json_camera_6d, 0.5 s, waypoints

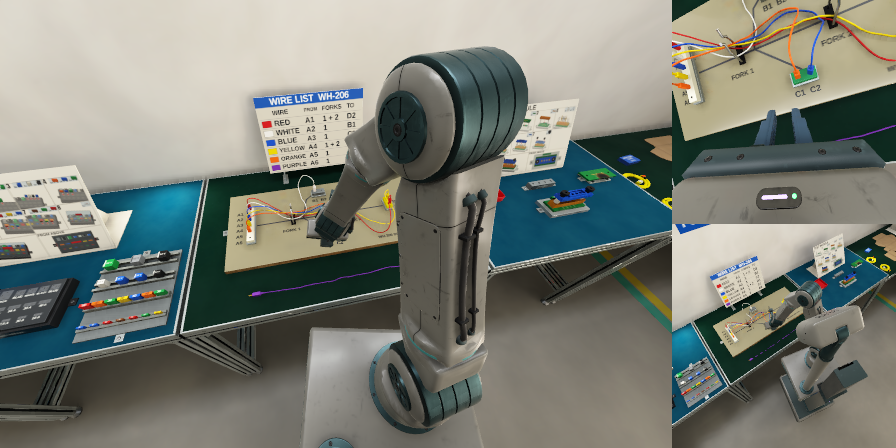R -38 37 757, -16 21 96, 99 9 14, 22. Base. Camera 1604, 0 -62 -78
{"arm": {"position": [-0.038, 0.037, 0.757], "rotation": [0.056, -0.973, 0.223, 0.986, 0.089, 0.139], "gripper": 0.022}, "base": [0.000, 0.000, 0.000]}

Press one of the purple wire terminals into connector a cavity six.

{"arm": {"position": [-0.088, 0.088, 0.751], "rotation": [0.350, -0.699, 0.623, 0.888, 0.459, 0.016], "gripper": 0.022}, "base": [0.000, 0.000, 0.000]}
